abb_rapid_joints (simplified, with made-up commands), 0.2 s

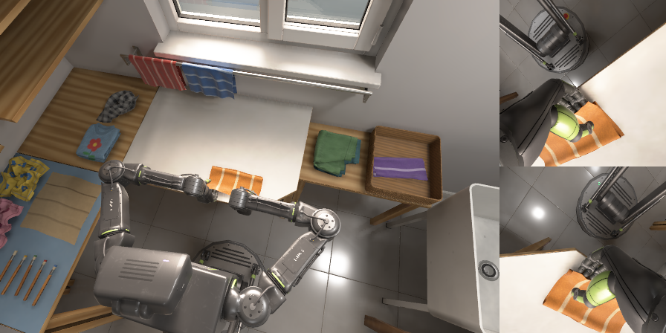R joints 87 34 -94 123 75 -86 -90, 410 -104 843, 73 0 -69, -69 1 -73, 31, tips 15 24 124, 21 70 125, 4 69 125, -12 69 122, -28 72 109. L joints 87 33 -94 121 75 -86 -91, 417 97 843, 73 0 -69, 69 0 73, 31, tips 15 -24 124, 21 -70 125, 4 -69 125, -13 -70 122, -28 -72 109. Torso joints 333. Base. Camera 142 -238 1887, 36 16 -92, 25 -97 -7
T_ROB_R: MoveAbsJ [86.6,34.3,-94.1,123.1,74.5,-86.1,-89.8], v10, fine, tool0;
T_ROB_R: g_MoveTo 31.1;
T_ROB_R: Set_thumb [15.3,23.7,124.4];
T_ROB_R: Set_index [20.8,70.2,125.1];
T_ROB_R: Set_middle [4.1,69.4,125.5];
T_ROB_R: Set_ring [-12.3,69.4,121.9];
T_ROB_R: Set_little [-27.7,71.7,109.1];
T_ROB_L: MoveAbsJ [86.9,32.9,-94.1,120.8,75.2,-85.9,-91.3], v10, fine, tool0;
T_ROB_L: g_MoveTo 30.8;
T_ROB_L: Set_thumb [15.3,-23.7,123.9];
T_ROB_L: Set_index [21.1,-69.7,125.1];
T_ROB_L: Set_middle [4.3,-69.3,125.0];
T_ROB_L: Set_ring [-12.7,-69.8,121.8];
T_ROB_L: Set_little [-27.6,-71.9,109.5];
Set_torso [333.1];
Set_base [0.0,0.0,0.0];

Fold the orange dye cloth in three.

T_ROB_R: MoveAbsJ [86.5,34.2,-94.6,125.4,72.9,-86.7,-87.4], v50, fine, tool0;
T_ROB_R: g_MoveTo 30.8;
T_ROB_R: Set_thumb [15.2,23.7,124.4];
T_ROB_R: Set_index [20.8,69.9,125.0];
T_ROB_R: Set_middle [4.1,69.3,125.5];
T_ROB_R: Set_ring [-12.3,69.7,122.0];
T_ROB_R: Set_little [-27.4,71.9,109.1];
T_ROB_L: MoveAbsJ [86.7,33.2,-94.5,123.3,73.6,-86.1,-88.9], v50, fine, tool0;
T_ROB_L: g_MoveTo 30.4;
T_ROB_L: Set_thumb [15.4,-23.6,123.9];
T_ROB_L: Set_index [21.1,-69.8,125.1];
T_ROB_L: Set_middle [4.2,-69.1,125.1];
T_ROB_L: Set_ring [-12.6,-70.0,121.9];
T_ROB_L: Set_little [-27.4,-72.0,109.7];
Set_base [0.1,-0.1,0.0];
